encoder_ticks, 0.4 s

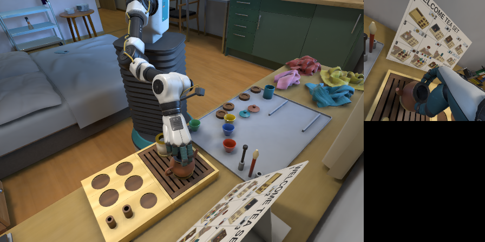R joints 29 59 59 32 -62 31, 436 -759 127, -2 -3 -100, 59 -81 1, 52, tips 15 12 124, 24 78 125, 6 79 126, -10 42 59, -22 41 53. Torso joints 261. Base. Camera 597 -1175 631, -27 72 -63, 95 32 -4
2378,2717,2715,2407,1339,2403,52,15,12,124,24,78,125,6,79,126,-10,42,59,-22,41,53,261,0,0,2048

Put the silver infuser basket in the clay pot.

2379,2705,2700,2398,1354,2400,37,14,19,124,24,75,126,6,75,124,-10,41,59,-21,41,53,261,0,0,2048
